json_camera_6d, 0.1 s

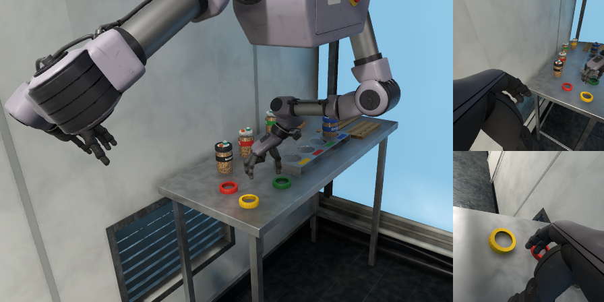R 129 74 1353, 7 92 39, -99 12 -11, 80, tips 15 -1 124, 25 94 126, 5 95 125, -11 40 65, -27 38 59. L -292 1 974, 55 73 41, 16 40 -90, 86, tips 15 3 124, 25 -97 126, 5 -97 126, -15 -97 122, -38 -96 106. Base. Camera 687, -7 -92 -39
{"right": {"position": [0.129, 0.074, 1.353], "rotation": [0.148, 0.382, -0.912, -0.987, 0.121, -0.110], "gripper": 0.080, "thumb": [0.015, -0.001, 0.124], "index": [0.025, 0.094, 0.126], "middle": [0.005, 0.095, 0.125], "ring": [-0.011, 0.040, 0.065], "little": [-0.027, 0.038, 0.059]}, "left": {"position": [-0.292, 0.001, 0.974], "rotation": [0.823, -0.559, -0.105, 0.156, 0.399, -0.904], "gripper": 0.086, "thumb": [0.015, 0.003, 0.124], "index": [0.025, -0.097, 0.126], "middle": [0.005, -0.097, 0.126], "ring": [-0.015, -0.097, 0.122], "little": [-0.038, -0.096, 0.106]}, "base": [0.000, 0.000, 0.000]}

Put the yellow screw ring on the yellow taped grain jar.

{"right": {"position": [0.129, 0.073, 1.353], "rotation": [0.148, 0.382, -0.912, -0.987, 0.121, -0.110], "gripper": 0.080, "thumb": [0.015, -0.001, 0.125], "index": [0.025, 0.094, 0.126], "middle": [0.005, 0.095, 0.125], "ring": [-0.012, 0.041, 0.065], "little": [-0.027, 0.038, 0.059]}, "left": {"position": [-0.292, 0.001, 0.974], "rotation": [0.823, -0.559, -0.105, 0.156, 0.399, -0.904], "gripper": 0.086, "thumb": [0.015, 0.003, 0.124], "index": [0.025, -0.098, 0.126], "middle": [0.005, -0.097, 0.126], "ring": [-0.015, -0.097, 0.122], "little": [-0.038, -0.095, 0.107]}, "base": [0.000, 0.044, 0.000]}
